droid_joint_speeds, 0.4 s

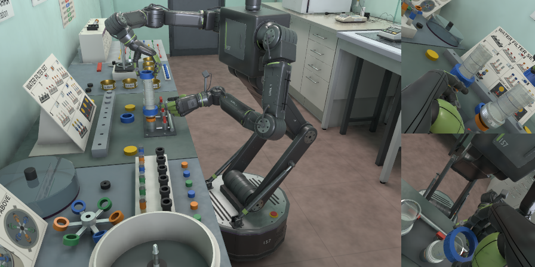R joints 95 19 -90 66 128 -109 -117, 457 -82 996, 1 6 -100, -98 18 0, 52, tips 15 10 124, 21 78 125, 4 75 126, -12 69 122, -28 79 109. L joints 19 27 -75 122 -50 -69 159, 408 -20 875, 62 -76 -22, -77 -63 1, 46, tips 15 -5 124, 15 -88 126, 6 -43 74, -10 -40 66, -22 -39 59. Torso joints 391. Base. Camera 822 1194 1409, -38 -80 -47, -90 43 1

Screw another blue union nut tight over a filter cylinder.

[-0.22, 0.31, 0.15, 0.28, -0.01, 0.32, -0.28, 0.61, -0.003, 0.001, 0.000, 0.000, 0.000, 0.000, 0.000, 0.000, 0.000, 0.000, 0.000, 0.000, 0.000, -0.004, 0.000, 0.02, -0.33, 0.15, -0.39, 0.03, 0.20, -0.07, 0.52, 0.000, 0.000, 0.000, 0.000, 0.000, 0.000, 0.000, 0.000, 0.000, 0.000, 0.000, 0.000, 0.000, 0.000, 0.000, 0.000, 0.000, 0.000, 0.000]
